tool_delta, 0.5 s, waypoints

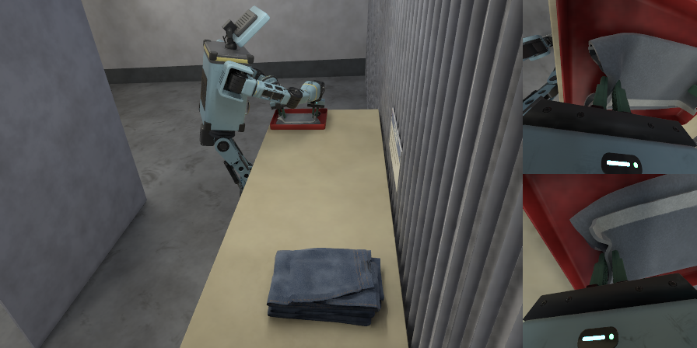R 245 1092 2350, -11 99 3, -98 -12 17, 10. L 34 1090 2386, 19 98 -5, 96 -20 -20, 10. Base. Camera 1127, -6 54 84, 99 10 0

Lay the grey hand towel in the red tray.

R500496504500500500497 L500496504501501499497 B500500500
